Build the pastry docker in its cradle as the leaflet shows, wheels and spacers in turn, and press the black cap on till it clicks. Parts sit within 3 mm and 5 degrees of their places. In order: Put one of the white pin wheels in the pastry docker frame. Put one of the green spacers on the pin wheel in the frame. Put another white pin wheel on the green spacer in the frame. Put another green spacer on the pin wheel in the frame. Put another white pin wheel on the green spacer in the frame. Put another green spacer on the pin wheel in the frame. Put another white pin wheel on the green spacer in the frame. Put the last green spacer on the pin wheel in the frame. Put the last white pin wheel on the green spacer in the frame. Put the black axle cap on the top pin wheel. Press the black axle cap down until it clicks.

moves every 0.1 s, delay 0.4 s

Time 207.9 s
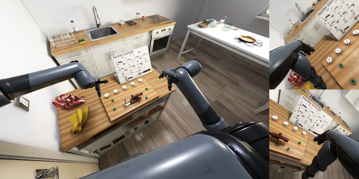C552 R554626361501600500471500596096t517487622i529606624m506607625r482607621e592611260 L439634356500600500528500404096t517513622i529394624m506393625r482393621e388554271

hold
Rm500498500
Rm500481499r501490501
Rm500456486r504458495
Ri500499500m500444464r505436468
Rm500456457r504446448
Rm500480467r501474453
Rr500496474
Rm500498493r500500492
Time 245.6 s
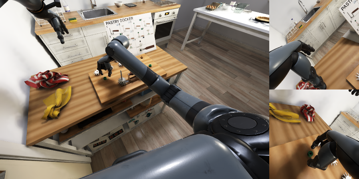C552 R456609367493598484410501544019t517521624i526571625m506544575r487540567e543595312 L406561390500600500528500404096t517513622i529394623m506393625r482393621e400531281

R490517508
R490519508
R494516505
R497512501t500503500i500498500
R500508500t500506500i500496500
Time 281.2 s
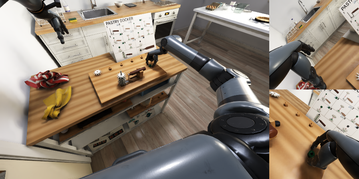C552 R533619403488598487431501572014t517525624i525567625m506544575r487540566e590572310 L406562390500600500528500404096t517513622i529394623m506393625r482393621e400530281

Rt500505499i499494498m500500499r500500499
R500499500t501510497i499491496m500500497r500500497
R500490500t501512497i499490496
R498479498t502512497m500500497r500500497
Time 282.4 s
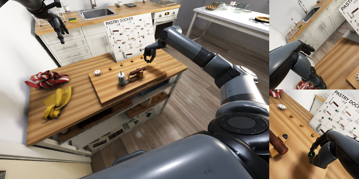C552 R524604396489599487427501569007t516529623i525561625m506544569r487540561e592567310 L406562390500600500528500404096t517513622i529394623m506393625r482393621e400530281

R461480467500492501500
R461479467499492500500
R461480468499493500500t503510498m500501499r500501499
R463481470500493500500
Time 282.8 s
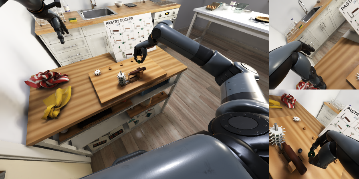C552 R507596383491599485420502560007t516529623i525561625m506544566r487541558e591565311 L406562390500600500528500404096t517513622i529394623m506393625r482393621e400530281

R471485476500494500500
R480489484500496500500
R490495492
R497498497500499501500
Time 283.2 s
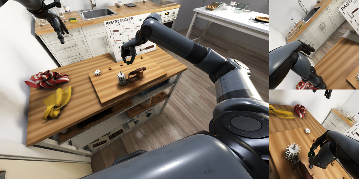C552 R490587369492598484414501550007t516529623i525561625m506544564r487542557e585564315 L406562390500600500528500404096t517513622i529394623m506393625r482393621e400530281

hold
hold
R502507495
R504515491
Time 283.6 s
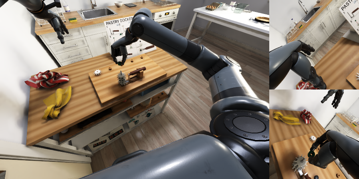C552 R481582362494599484411502545007t516529623i525561625m506545563r486543556e581563319 L406562390500600500528500404096t517513622i529394623m506393625r482393621e400530281

R504518491
R502517495
R499514499
R498511501
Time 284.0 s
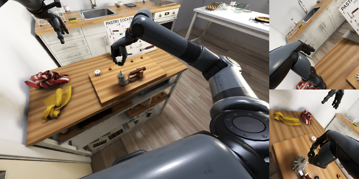C552 R481583361493598484410501545007t516529623i525561625m506545563r486543556e581564318 L406562390500600500528500404096t517513622i529394623m506393625r482393621e400530280

R498507502
R499505501
R501508499
R502513498
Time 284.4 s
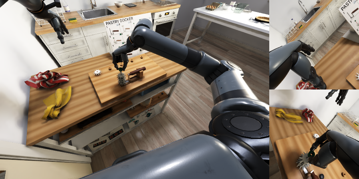C552 R481590358493598484410501544007t516529623i525561625m506545563r486543556e583567316 L406561390500600500528500404096t517513622i529394623m506393625r482393621e400530281

R501513498
R500510499t502508498i499492497
R500506500t501503499i500497499
R500504500t500499500i500501500
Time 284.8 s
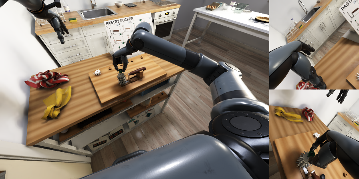C552 R481594359493598484410501545007t516529623i525561625m506545563r486543556e583568316 L406562390500600500528500404096t517513622i529394623m506393625r482393621e400530281

Rt500499500i500501500
Rt500498500i500502500
Rt500498500i500502500
Rt501494500i501507500m500499502r500499502
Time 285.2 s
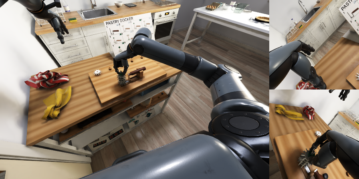C552 R481598358493598484410501544008t516528623i525561625m506545563r486543556e584570315 L406562390500600500528500404096t517513622i529394623m506393625r482393621e400530280

Rt501495500m500499505r500499505
Rt500498500m500500506r500499505
R500499500m500500506r500499505
R500492500t500501500m500500506r500499505
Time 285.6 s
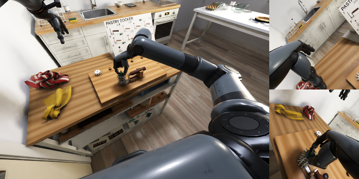C552 R481599359493598484410501544011t516526623i525563625m506545563r486543556e584571315 L406562390500600500528500404096t517513622i529394623m506393625r482393621e400530281

R500482500t500498500i500502500m500499505r500499505
R498471501t501492500i501508500
R493466503500501500500t500487500i501513500
R481474508499506500500m500500501
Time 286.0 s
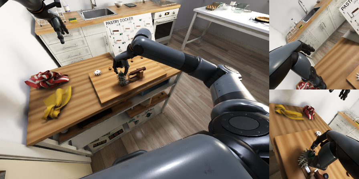C552 R481598359493598484410501544018t517523623i526569625m506545569r487541562e584570315 L406562390500600500528500404096t517513622i529394623m506393625r482393621e400530281

R470489512499510500500
R462505516499513500500e468499513
R459516517500514500500e466502511
R458521517500514501500
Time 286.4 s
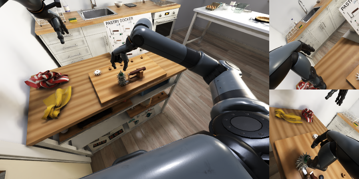C552 R480588359493598484411501545027t517517624i526576625m506544574r487540566e582566317 L406562390500600500528500404096t517513622i529394623m506393625r482393621e400530281

R459521517500514501500
R459522517500514501500
R459522517500514501500
R462524516500513501500
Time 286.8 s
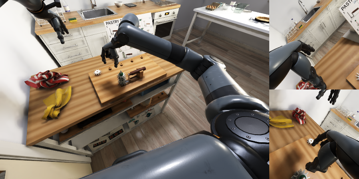C552 R466588366490598484420502560037t517510623i527583625m506544575r487540567e569566323 L406562390500600500528500404096t517513622i529394623m506393625r482393621e400530280

R466527514501512501500
R479525508
R491521503501503501500
R499512501
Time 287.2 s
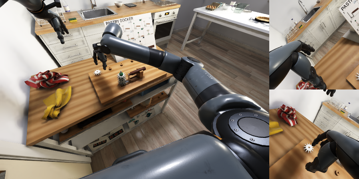C552 R448597374486598484433503575037t516510623i527583625m506544575r487540567e551568325 L406562390500600500528500404096t517513622i529394623m506393625r482393621e400530281

hold
hold
hold
R498507506
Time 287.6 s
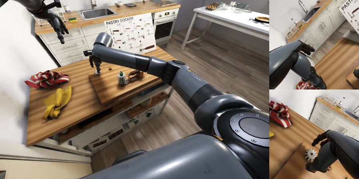C552 R438607378484598486442502581037t516510623i527583625m506544575r487540567e541571324 L406562390500600500528500404096t517513622i529394623m506393625r482393621e400530281

R496515512500499500500
R495520514
R496521512
R498518507
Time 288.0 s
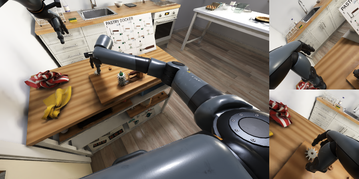C552 R438608378484598487442501582037t516510623i527583625m506544575r487540567e541572324 L406562390500600500528500404096t517513622i529394623m506393625r482393621e400530281

R499514502t501504500i500497500
R500508500t500509500i499492500
R501504499t500512500i499488500
R501502500t500502500i500498500
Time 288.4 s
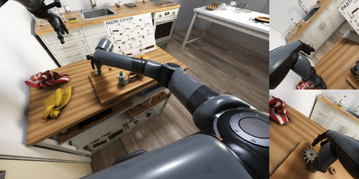C552 R437616383484598486442502581037t516510623i527583625m506544575r487540567e536573323 L406562390500600500528500404096t517513622i529394623m506393625r482393621e400530280

R500501500t501505499i500495499m500500497r500500498
Rt501506499i500495499r500500497
Rt500508499i499493499m500500497
Rt500508499i499493499m500500497r500500497
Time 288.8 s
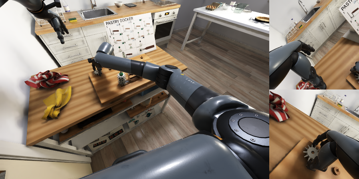C552 R436620384484598486442502581027t517516624i526576625m506544575r487540567e535575322 L406562390500600500528500404096t517513622i529394623m506393625r482393621e400530281

Rt500508499m500500497r500500497
Rm500500497
Rt501508499i500494499m500500497r500500497
R500499501m500500497
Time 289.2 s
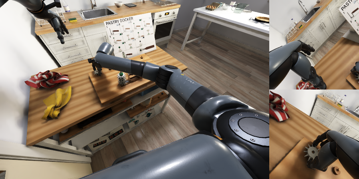C552 R436620384484598486442502581023t517518623i526572625m506544572r487540564e535575322 L406562390500600500528500404096t517513622i529394623m506393625r482393621e400530281

R500492501
R502483499500499500500m500500497r500501498e505491504
R511472495501496500500e517489507
R522466490501493499500m500501498r500501498e528489508
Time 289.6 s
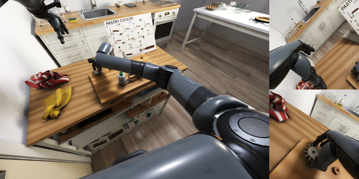C552 R436620384484598486442502581021t517519623i526571624m506544569r487540561e535575322 L406562390500600500528500404096t517513622i529394623m506393625r482393621e400530281

R533468485501490499500t501505500i500496500r500501499
R539472482501488499500t501506500
R542474481501487499500t501507499i500494499r500501500
R541474481501487498500t501508499i500492498
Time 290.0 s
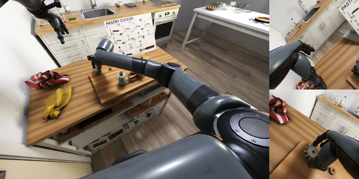C552 R438613383484598487440501580020t517521623i526571624m506544565r487541558e539572323 L406562390500600500528500404096t517513622i529394623m506393625r482393621e400530280

R541474481501487498500r500501499
R542474481502486498500t501508499m500500499
R542475480501486499500
R540476481501487499500
